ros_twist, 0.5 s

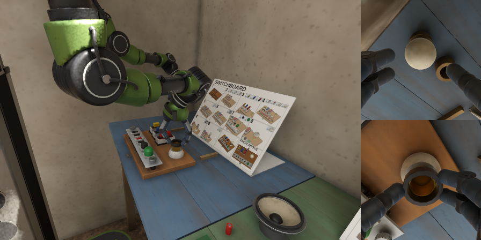R 391 -65 900, 4 0 -100, 82 -57 3, 35, tips 0 -26 144, 12 26 146, -12 26 146. L 635 340 926, 0 0 -100, 57 -82 0, 55, tips 0 37 146, 12 -35 146, -12 -36 147. Base. Camera 73 -599 1226, 49 79 -36, 85 -52 3

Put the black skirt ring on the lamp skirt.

right_twist: {linear: {x: 0.000, y: -0.001, z: -0.021}, angular: {x: 0.00, y: 0.00, z: 0.00}}
right_gripper: {position: 0.020}
right_thumb: {thumb_x: 0.000, thumb_y: 0.000, thumb_z: 0.000}
right_index: {index_x: 0.000, index_y: 0.000, index_z: 0.000}
right_middle: {middle_x: 0.000, middle_y: 0.000, middle_z: 0.000}
left_twist: {linear: {x: 0.000, y: 0.000, z: 0.000}, angular: {x: 0.00, y: 0.00, z: 0.00}}
left_gripper: {position: 0.055}
left_thumb: {thumb_x: 0.000, thumb_y: 0.000, thumb_z: 0.000}
left_index: {index_x: 0.000, index_y: 0.000, index_z: 0.000}
left_middle: {middle_x: 0.000, middle_y: 0.000, middle_z: 0.000}
cmd_vel: {linear: {x: 0.000, y: 0.000}, angular: {z: 0.000}}
